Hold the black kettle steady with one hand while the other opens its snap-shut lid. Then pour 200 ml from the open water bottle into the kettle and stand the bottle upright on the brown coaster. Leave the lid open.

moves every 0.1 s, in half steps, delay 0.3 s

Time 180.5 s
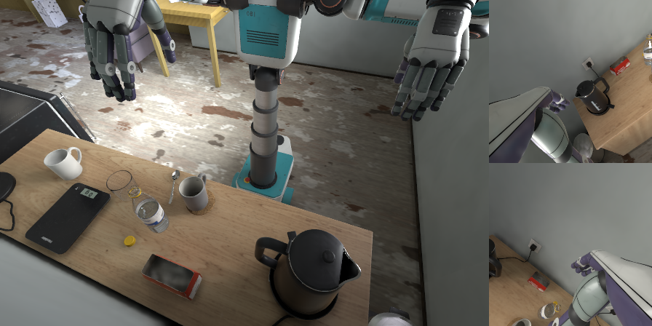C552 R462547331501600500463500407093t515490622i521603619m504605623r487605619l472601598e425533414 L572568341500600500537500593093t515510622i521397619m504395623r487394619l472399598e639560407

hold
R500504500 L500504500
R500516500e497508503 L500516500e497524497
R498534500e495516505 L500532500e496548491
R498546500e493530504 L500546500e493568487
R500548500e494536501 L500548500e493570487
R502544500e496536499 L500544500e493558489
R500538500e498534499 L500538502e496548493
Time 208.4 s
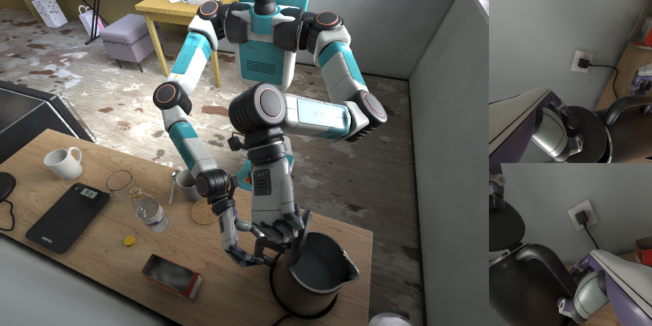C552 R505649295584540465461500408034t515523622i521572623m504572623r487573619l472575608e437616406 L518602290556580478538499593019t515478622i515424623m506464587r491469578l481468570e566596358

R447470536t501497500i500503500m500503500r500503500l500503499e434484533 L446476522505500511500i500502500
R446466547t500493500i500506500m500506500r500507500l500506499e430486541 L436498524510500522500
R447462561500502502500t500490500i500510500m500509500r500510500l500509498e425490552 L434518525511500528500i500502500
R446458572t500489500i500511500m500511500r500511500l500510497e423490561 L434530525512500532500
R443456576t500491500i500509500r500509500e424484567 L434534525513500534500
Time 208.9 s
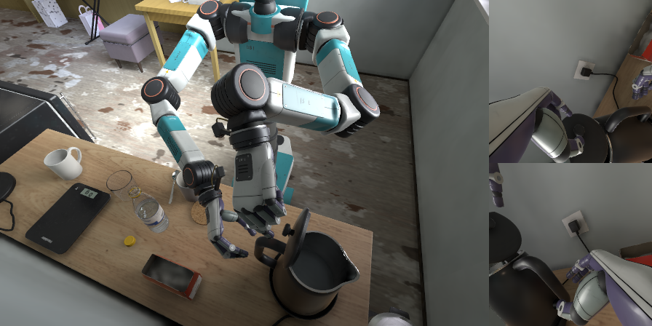C552 R493643302584541464461500408044t515519622i521577623m504577623r487577620l473579607e422613414 L506596294551584481538498593021t515480622i515423623m506464587r491469578l481468570e556592357

R443456576500500500500m500505500e429478570 L434534525513500534500
R445456576e433472571 L436536524515500533500
R445456576500500500500e438466573 L440536524515500533500
R441458577500502500500e443462576 L443534521513500534500
R441458577502502501500e450460579 L448534522513500534500
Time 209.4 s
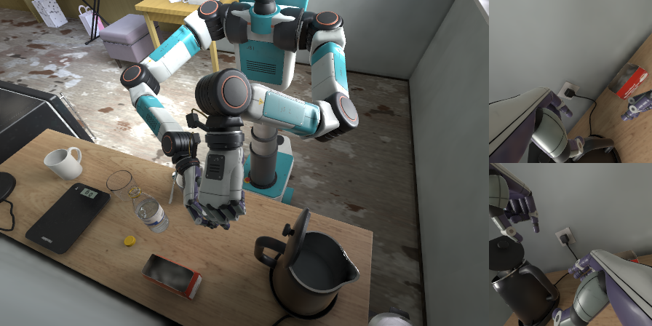C552 R478632321583542463459500409069t515505622i521590623m504589623r487590620l472590604e402609432 L487605301523597492538499592021t515480622i515424623m506464587r491469578l481468570e549600359

R438460573502502501500e455456582 L454536520513500534500
R435460570500504502500e460454586 L457536517513500534500
R431464571502506501500e467452589 L461536516513500534500
R428466568503508503500e474454591 L465536515513498534500
R423472561503510505500e481460589 L467538515515500533500
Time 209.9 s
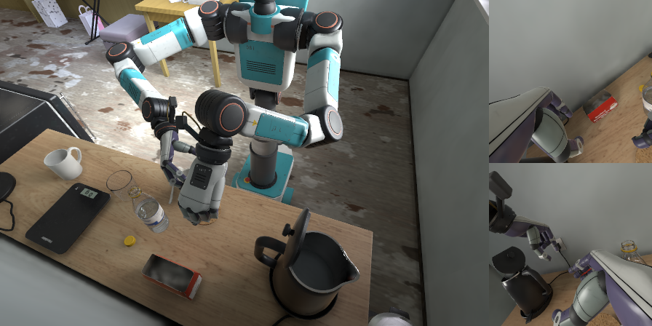C552 R459620344581543460456500410070t515505622i521590623m504590623r487591620l472590604e389598455 L469617308487599507539499592021t515480622i515424623m506464587r491469578l481468570e546612363

R417476554503514505500e488466590 L468536512513500534500
R412484545503518505500e495474580 L472538511513500534500e516544521
R412490537504520507500 L476536512513500534500e523538517
R422494528506518509500 L480538511515500533500e518542522
R436496523506516507500 L478538510515500533500e507546529
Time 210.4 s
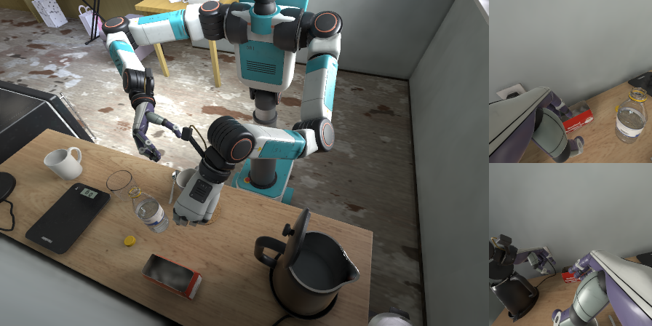C552 R438613359574547453446500416070t515505622i521590623m504590623r487591620l472590604e384588480 L459626311460590518539499592021t515480622i515424623m506464587r491469578l481468570e547625369

R456498515503512503500 L478538510513498534500e504546532
R473498509500506502500 L480538511513498534500e509542529
L482540511513500534500e516534523
L484540508513500534500e515528519
L482540509515500533500e511524520
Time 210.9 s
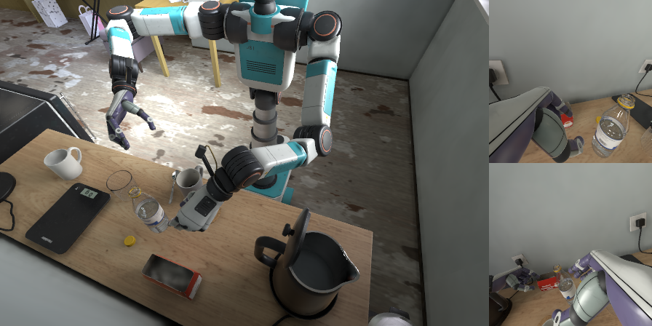C552 R421612365564553444434500425070t515505622i521590623m504590623r487591620l472590604e385586490 L452636315434569528538499592021t515480622i515424623m506464587r491469578l481468570e550637376

L480540511515500533500e505522519
L480538511513500534500e497522521
L482538509512498532500e484526527
L484532508511498526500
L485526508510500522500
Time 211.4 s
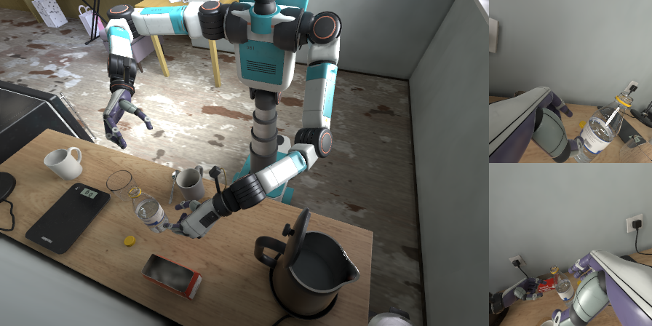C552 R420612365564553444434500425070t515505622i521590623m504590623r487591620l472590604e385586490 L446646318416540536539500592021t515480622i515424623m506464587r491469578l481468570e552643381

L491518504506500515500
L495510503504500509500
L499504502
hold
hold
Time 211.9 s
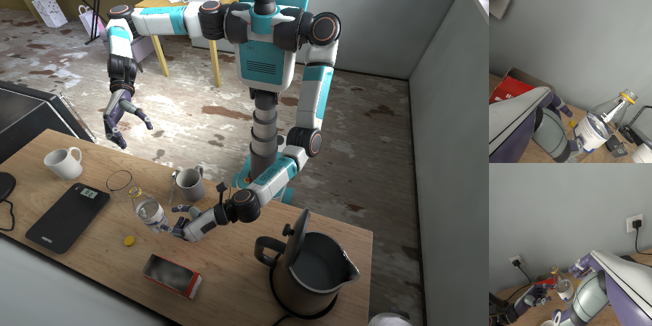C552 R420612365564553444434500425070t515505622i521590623m504590623r487591620l472590604e385586490 L442652319409519538538500592021t515480622i515424623m506464587r491469578l481468570e546648387

hold
Lt500503501i500496500m499498503r500500501
Lt500512502i501487499m499490517r499498513l500499505
Lt500519502i502478498m497463533r496475536l498491522
Lt500526500i505477496m497443532r496449542l492460534
Li505484497m497447520r497430527l490441526
Lt500512498i504492498m501467505r499447509l491444509
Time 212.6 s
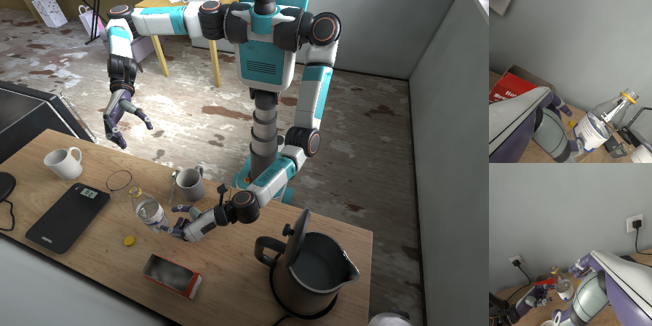C552 R420612365564553444434500425070t515505622i521590623m504590623r487591620l472590604e385586490 L442653319409518538539500592033t515486623i516417623m507459597r491468585l482467573e546648387

Lm502482499r501474499
Lr500490498l500486494
L499500502t500499500i500502501m501501500r500498499l501498499
L491500504t500496500i500504501m500505500r500502499l501500500
L482500509t500495500l501499500
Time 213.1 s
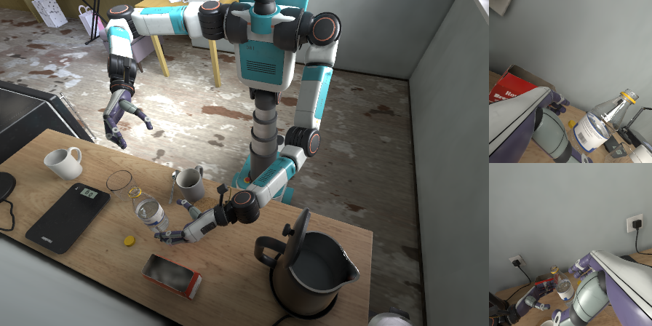C552 R420612365564553444434500425070t515505622i521590623m504590623r487591620l472590604e385586490 L442653319409518538539500592093t515509622i521397619m503399623r488398621l470404602e546648387

L469502514i500503501m500503500l500499500
L457506517t500496500i500501500r500503499l500501500
L450506521l500502501
L446506524i500501501r500502500
L448506522i500499500l500499500
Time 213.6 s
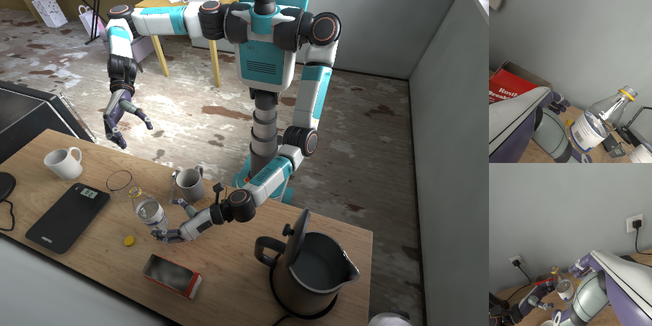C552 R420612365564553444434500425070t515505622i521590623m504590623r487591620l472590604e385586490 L436653322409517538539500592088t515504622i521401620m504402623r488400620l472402600e541647388

L452506521i500502501l501500500e471488501
L465504515t500494500i500505501m500501500e484488496
L480502509t500499500i500501500m500500499l500501500e491492496
L491500504t500501500i500501500m500500499e495496497
Li500499500m500499500
